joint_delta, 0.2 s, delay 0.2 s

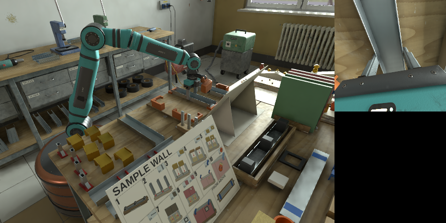R joints -31 17 96 0 67 51, 698 378 36, 0 0 -100, 34 94 0, 59. Base. Camera 1058 -745 664, -36 76 -53, 91 41 -4

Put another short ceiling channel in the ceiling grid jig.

R499502500499500501512
